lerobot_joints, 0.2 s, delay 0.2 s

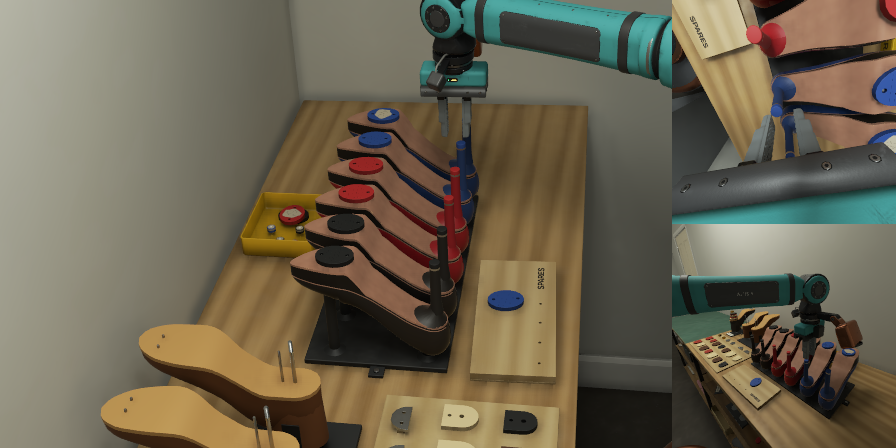R joints 19 3 88 0 89 64, 659 -204 218, 0 0 -100, 99 13 0, 26. Base. Camera 216 1468 1174, 32 -77 -55, -94 -33 -8
{"j1.pos": 18.8, "j2.pos": 3.4, "j3.pos": 87.8, "j4.pos": 0.0, "j5.pos": 88.7, "j6.pos": 63.7, "grip.pos": 23, "forward.pos": 0.0, "left.pos": 0.0, "turn_left.pos": 0.0}

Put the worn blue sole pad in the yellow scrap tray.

{"j1.pos": 19.4, "j2.pos": 15.2, "j3.pos": 70.1, "j4.pos": 0.0, "j5.pos": 94.7, "j6.pos": 63.1, "grip.pos": 56, "forward.pos": 0.1, "left.pos": 0.0, "turn_left.pos": 0.0}
